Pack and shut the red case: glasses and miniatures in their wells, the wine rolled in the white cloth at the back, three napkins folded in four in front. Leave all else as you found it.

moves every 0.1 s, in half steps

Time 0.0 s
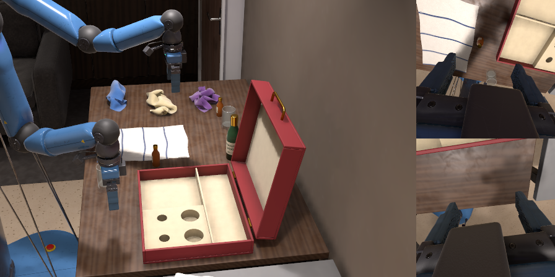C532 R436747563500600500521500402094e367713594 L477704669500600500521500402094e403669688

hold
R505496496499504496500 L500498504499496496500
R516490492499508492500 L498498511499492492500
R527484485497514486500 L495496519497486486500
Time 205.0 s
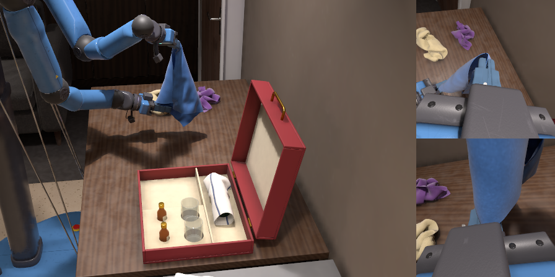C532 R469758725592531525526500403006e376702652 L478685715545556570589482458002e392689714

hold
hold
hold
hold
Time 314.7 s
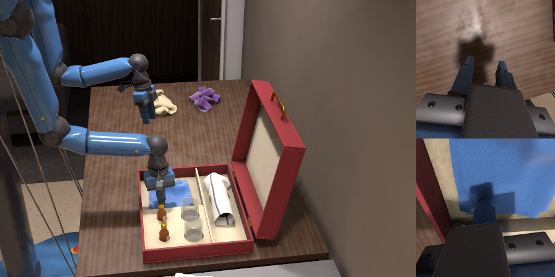C532 R468785602505600496595497530000e387710599 L451756694515598488464494407039e363711705

R482500486
R482500486
R482500486
R482498486
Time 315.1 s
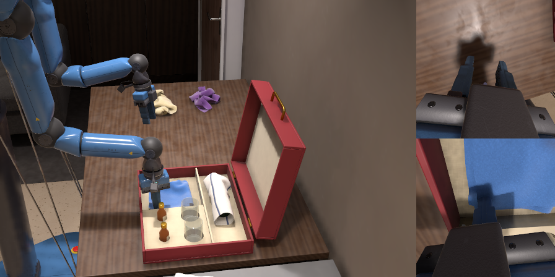C532 R464785598505600496595497530000e383711598 L451756694515598488464494407039e363711705

R485492489
R488486492
R492482495
R495482498
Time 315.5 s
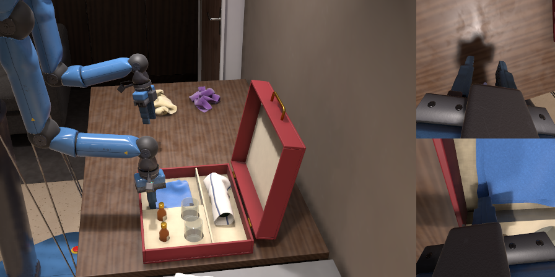C532 R461782596505600496595497530000e380711598 L451756694515598488464494407039e363711705

R497486499
hold
hold
hold
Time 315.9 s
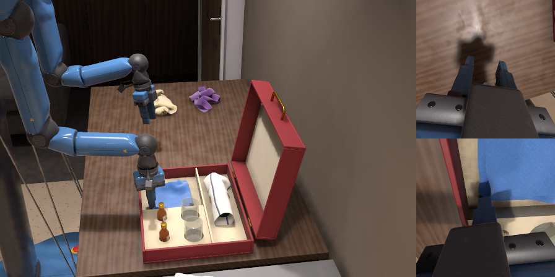C532 R461781596505600496595497530000e379711598 L451756694515598488464494407039e363711705

R500482500502504499510
R499462503505512496514
R497448510508518493500
R497442514510522492519
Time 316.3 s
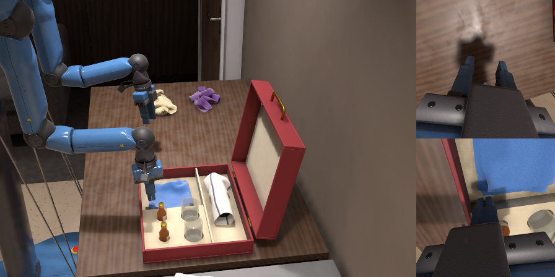C532 R461774597507600499597493523002e377711598 L451756694515598488464494407039e363711705

R496446523509526496500
R492456535510528498506
R494470550508530499500
R493482559509530501500
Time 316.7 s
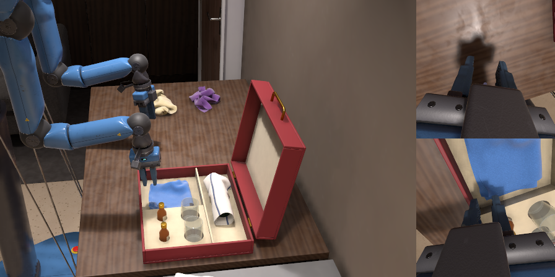C532 R460764605510599503599490501022e374711598 L451756694515598488464495407039e363711705

R490488564510530503500
R489490565510530503505
R489490565510530503500
R489490566510530503500
